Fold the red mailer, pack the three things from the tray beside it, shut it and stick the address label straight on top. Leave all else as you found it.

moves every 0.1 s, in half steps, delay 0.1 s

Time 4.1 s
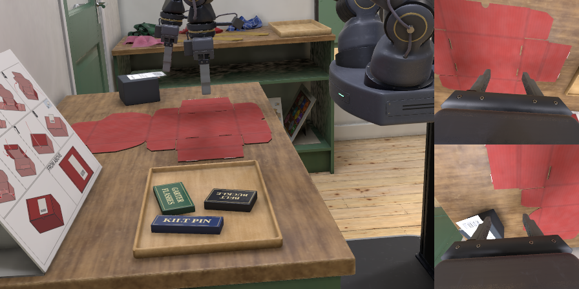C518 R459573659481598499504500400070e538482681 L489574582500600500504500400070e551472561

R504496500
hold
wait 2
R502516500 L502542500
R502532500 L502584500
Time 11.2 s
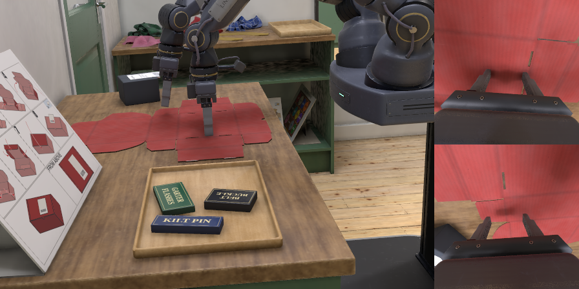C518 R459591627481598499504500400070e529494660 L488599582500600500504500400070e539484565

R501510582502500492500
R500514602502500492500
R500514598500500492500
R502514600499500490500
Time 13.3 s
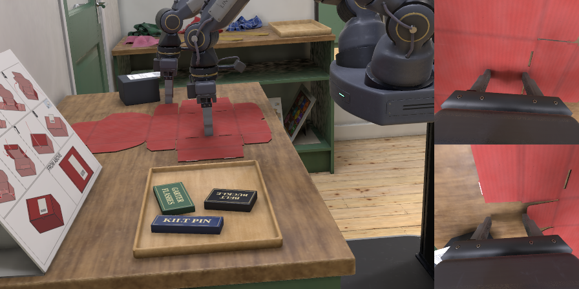C518 R458595656491600501503501400069e528497677 L488599582500600500504500400070e539484564

R504454462
R503466452
R505480442
R504496434
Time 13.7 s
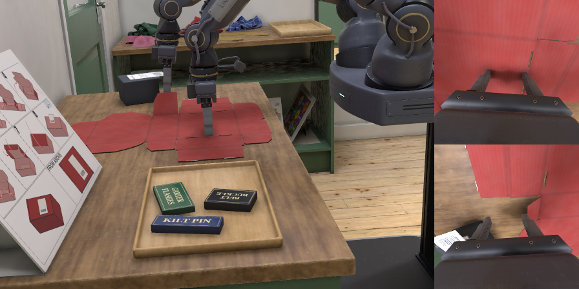C518 R459586650491600500504501400069e530493674 L488599582500600500504500400070e539484564

R502506432
R502512436
R505518438
R505532446
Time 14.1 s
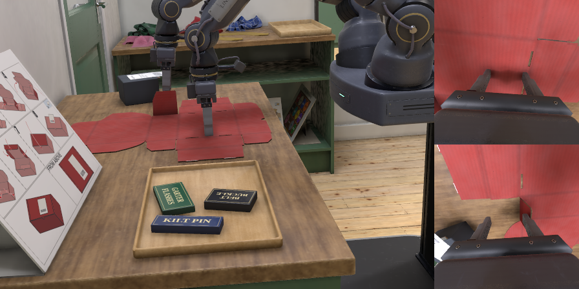C518 R459586636491600500504500400070e529495666 L488599582500600500504500400070e539484565

R503542454
R502544468
R501542480
R502526492
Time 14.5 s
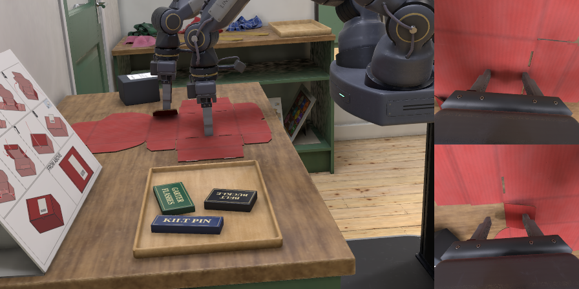C518 R460594626491600500504500400070e526500659 L488599582500600500504500400070e539484565

hold
hold
R502498500
R502474496
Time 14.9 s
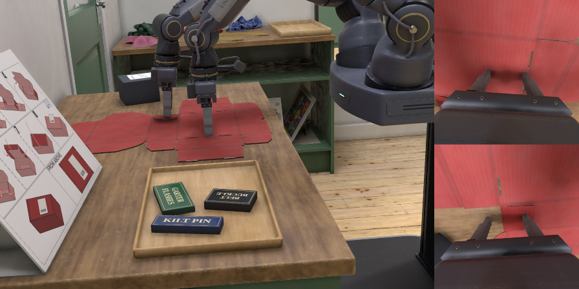C518 R460597625491600499504500400070e526502658 L488599582500600500504500400070e539484565

R502446492
R500430492
R502440494
R497486510
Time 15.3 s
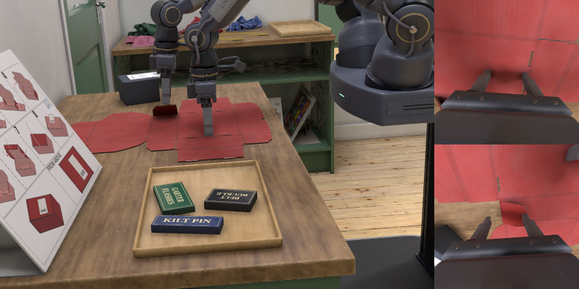C518 R460587624491600500504500400070e528498658 L488599582500600500504500400070e539484565

R493534526
R495540524
hold
hold
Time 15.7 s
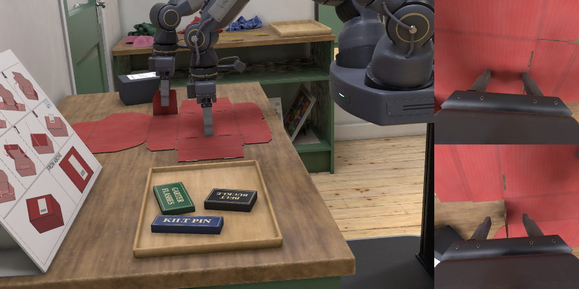C518 R459591627491600500504500400070e527499660 L488599582500600500504500400070e539484565

R500500500
hold
hold
R502498500500500500460
R502498500500500500460
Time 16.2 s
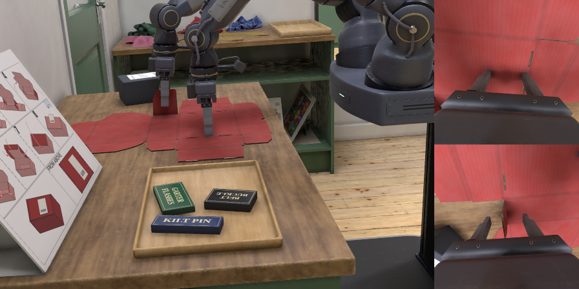C518 R459591627491600500504500400070e527499660 L488599582500600500504500400070e539484565

R502500500500500500460
hold
R500500500500500500460
R500498500500500500460
R500498500500500500463
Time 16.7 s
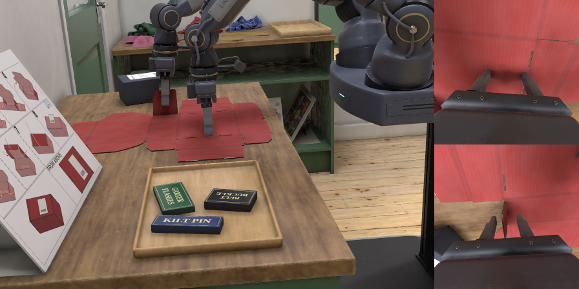C518 R459591627491600500504500400037e527499660 L488599582500600500504500400070e539484565

hold
R502500500
hold
L502510500
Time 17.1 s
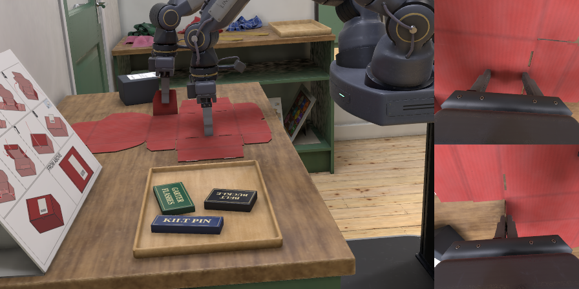C518 R459591628491600500504500400002e527499660 L488599582500600500504500400070e539484565

L502490500
R510500507 L510480507
R527498524 L528480526
R542496542 L542490542
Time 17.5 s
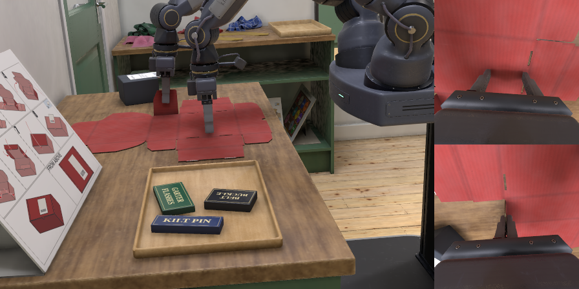C518 R460591628491600500504500400002e527498660 L490597583500600500504500400070e541482565

R547496547 L547498547
R549498547 L549500547
R547498545 L547498543
R538498538 L538502536
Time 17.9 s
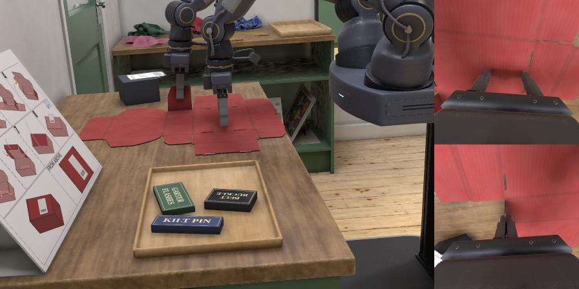C518 R469590638491600500504500400002e532489668 L499597593500600500504500400070e544478570

R519500521 L521510519
R506502504 L506514504
R502502498 L500516498
L500514498
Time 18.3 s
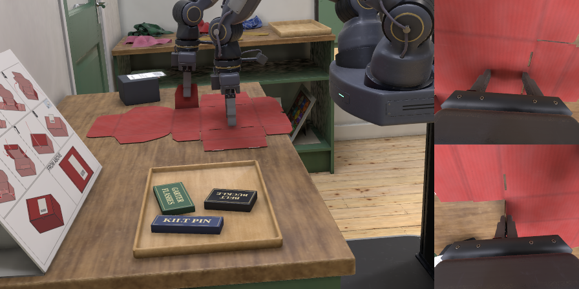C518 R473591642491600500504500400002e534485671 L503599597500600500504500400070e545477574

L502516500
L502518500
hold
hold
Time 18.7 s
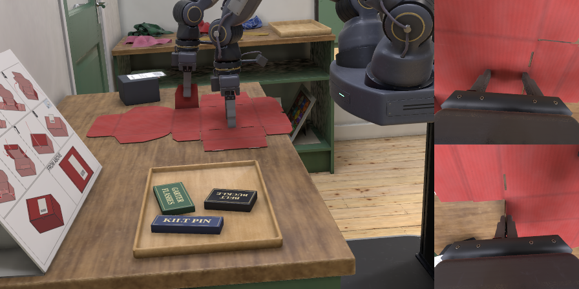C518 R473591642491600500504500400002e534485671 L503599597500600500504500400070e544478574

R502500500500500500540
R502500500500500500540
R502500500500500500540
R502500500500500500540
R500498500500500500530
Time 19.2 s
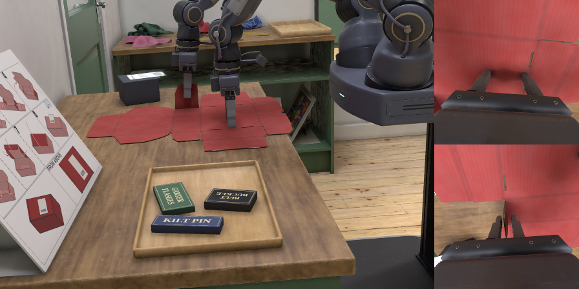C518 R473591642491600500504500400028e534486671 L503599597500600500504500400070e544478574

hold
hold
hold
R514494501500492498500e503496514
R542486506500478494500
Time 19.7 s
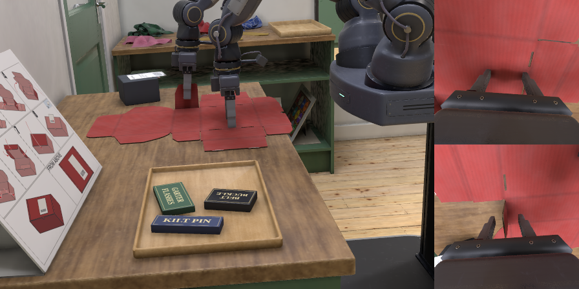C518 R473591642491600500504500400051e534486671 L503599597500600500504500400070e544478574

R563478510502468492500
R571476510503464490500
R568478506504464492500
R562484505504464498500
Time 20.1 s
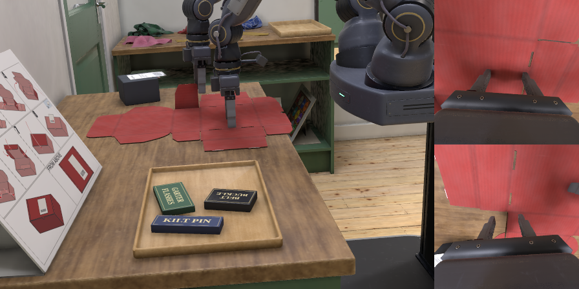C518 R484587644496600500524501403051e539480676 L503599597500600500504500400070e544478574

R556490503504464504500
R552496501504464508500
R548498499505464510500
R546498497505464510500
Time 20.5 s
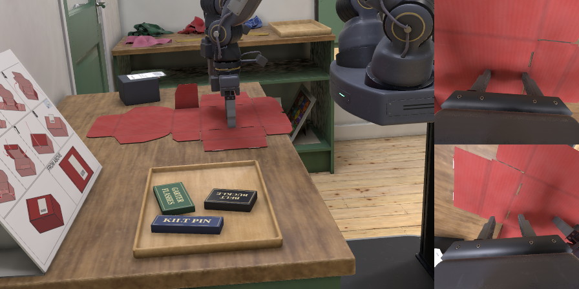C518 R497585644494600502549504413051e546474679 L503599597500600500504500400070e544478574

R548498497503464510500
R548500497503466510500
R548500497505466510500
R548498497505464512500
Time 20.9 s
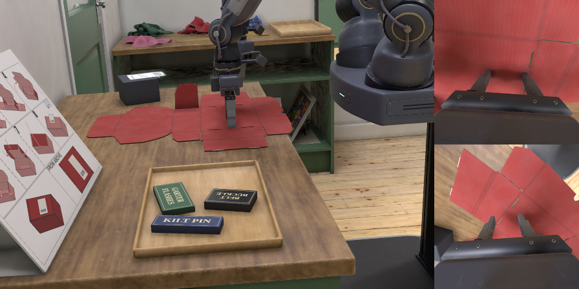C518 R507585644486599501570511429051e552468680 L503599597500600500504500400070e544478574

R548500497505464512500
R550502493505464510500
R547504489505466512500
R549506485509466514500
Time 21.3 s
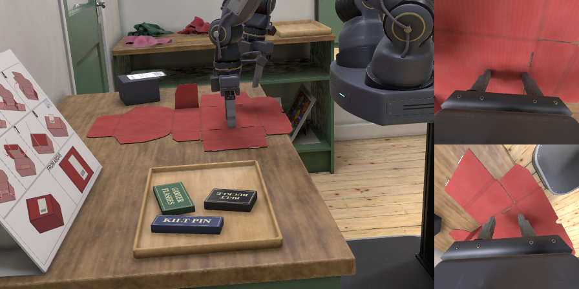C518 R517585643478597500585519450051e558464678 L503599597500600500504500400070e544478574

R549510481511468515500e517486449
R549514477511468517500e513492439
R547514475511470517500
R547514473513470517500
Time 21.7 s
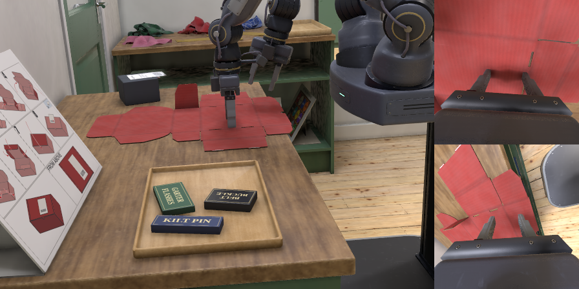C518 R527587639467594500591532474051e562461668 L503599597500600500504500400070e544478574

R545518475513468517500
R539522478511470515500
R527532480507476516500
R503546488503488512500
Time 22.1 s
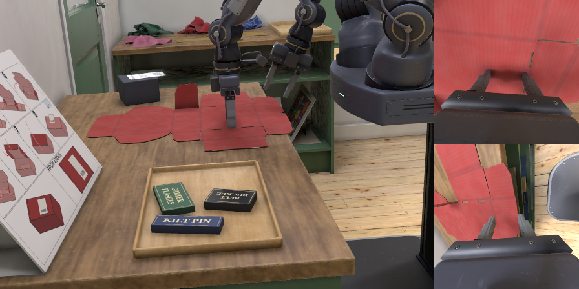C518 R536591634455590500590545498051e559464656 L503599597500600500504500400070e544478574

R484550493500496508500
R468534498
R468506500
R480478501
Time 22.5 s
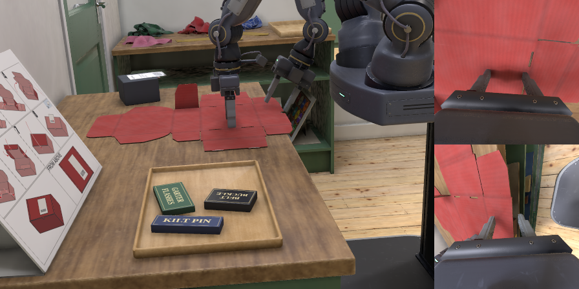C518 R534600632450587498586550504051e547474648 L503599597500600500504500400070e544478574

R492458500
R490448499e559448525
R482446499e564450526
R474446497
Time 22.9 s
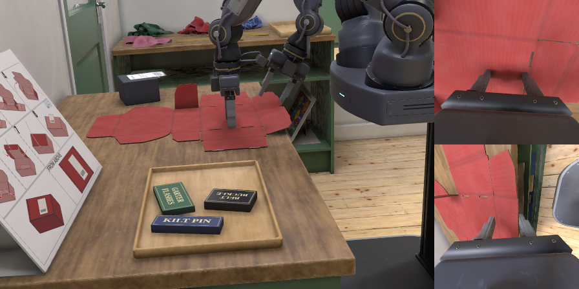C518 R531593632450587498587550504051e555467653 L503599597500600500504500400070e544478574

R464452498
R454460497500500498500
R450474497499502490500
R452492497501500484500
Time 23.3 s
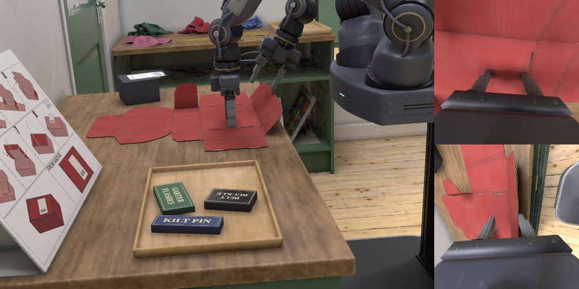C518 R524584632451587499587549504051e565460659 L503599597500600500505500400070e544478574

R460508498501500478500
R470520498500500470500
R484524499500500466500
R496522498500500466500
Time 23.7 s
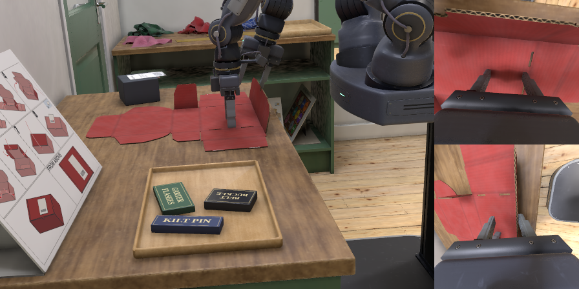C518 R517585632467594500594533504051e560462664 L503599597500600500505500400070e544478574

R504518498500500466500
R508516498500500464500
R508510498500500470500
R504504498499500484500
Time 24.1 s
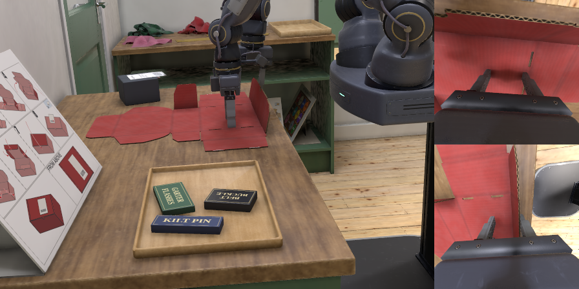C518 R517589632493600500600507504051e548470673 L503599597500600500505500400070e544478574

hold
hold
R510500499500500500460
R518500499500500500460
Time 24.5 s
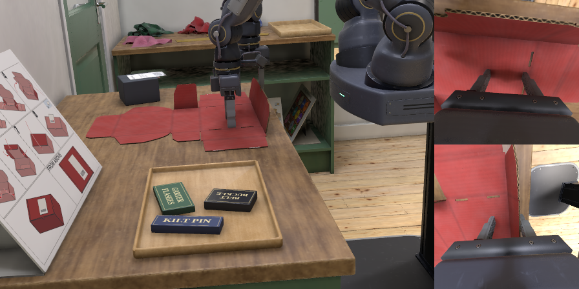C518 R518590632500600500600500504051e546473675 L503599597500600500505500400070e544478574

R514498499500500502460
R504498500500500502460
R500498500500500500472
L506514494
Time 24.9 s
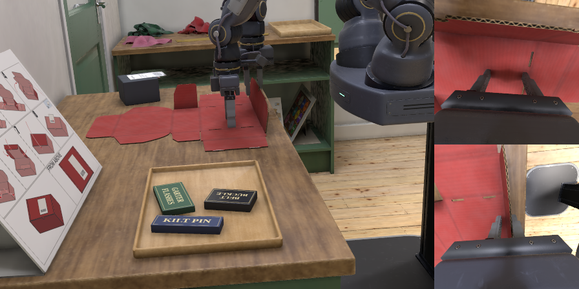C518 R521590632500600501600500504014e547472675 L503599597500600500505500400070e544478574

L511492473
L517470445
R504500498 L521460419
L527472404
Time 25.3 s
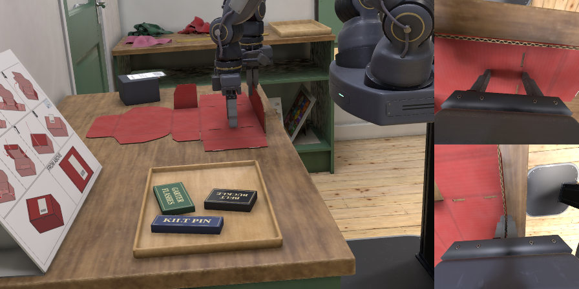C518 R520590632500600500600500504003e547472675 L504597591500600500504500400070e546476570

L530488396
L532496394
R502506500 L534498392
R502512500 L536498398
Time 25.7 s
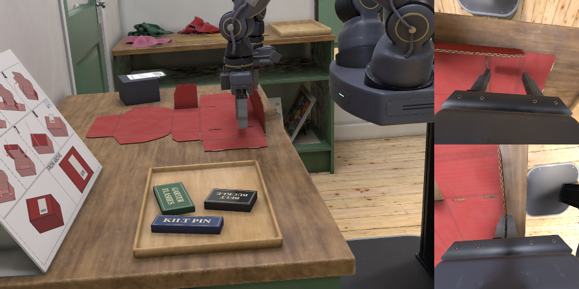C518 R520590632499600500600501504003e547471675 L510593570500600500504500400070e553471556

L547500413
L558500433
L568500470
L571498508
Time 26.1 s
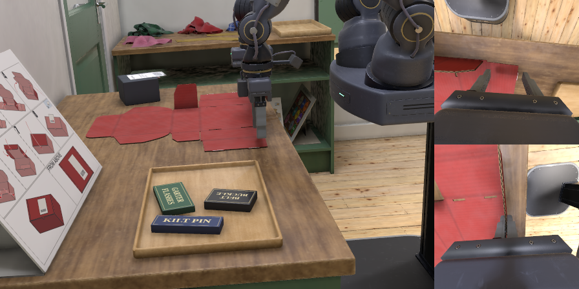C518 R520590632499600500600501504003e547472675 L520593551500600500504500400070e561468545

L548498539
L515498555
L483498553
L464498540
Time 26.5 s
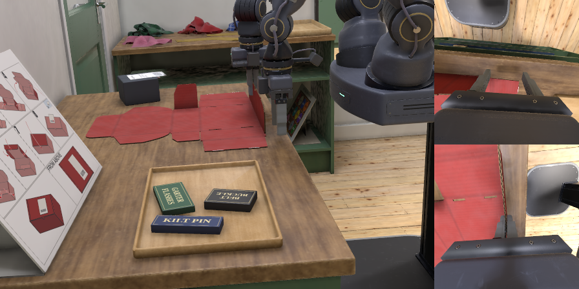C518 R520590632499600500600501504003e547472675 L529593557500600500504500400070e564465548

L449500527
L439500523
L440498535
L449498547
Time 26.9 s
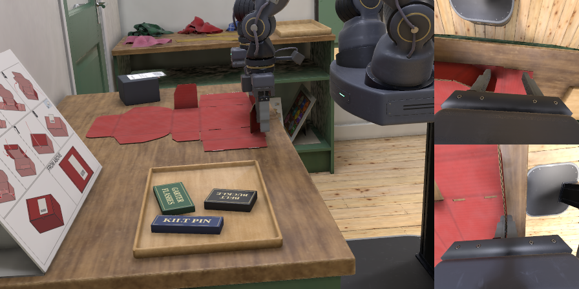C518 R520590632500600500600500504003e547472675 L519593564500600500504500400070e558468552

L459498556
L469500562
L494500564
L520498563
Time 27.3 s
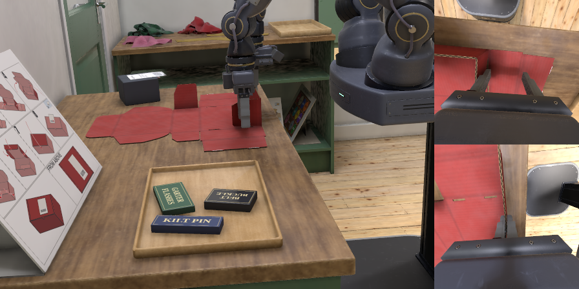C518 R520590632500600500600500504003e547472675 L510593575500600500504500400070e552471559

L539498550
L542498538
L529500518
L512500505
